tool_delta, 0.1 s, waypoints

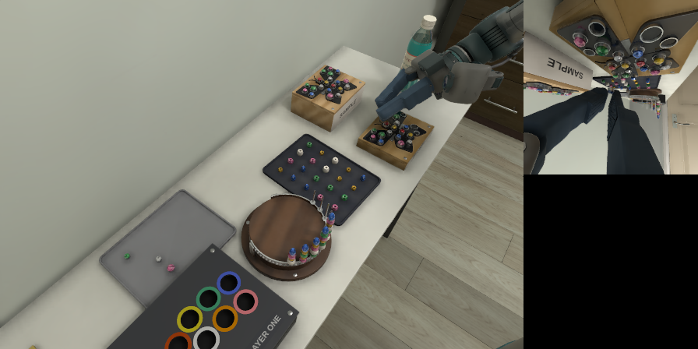R 246 487 556, -81 50 -29, 24 -16 -96, 7. Base. Camera 565, 0 78 63, 100 0 0

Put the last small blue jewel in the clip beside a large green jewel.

R537478448500500500501 B500499500
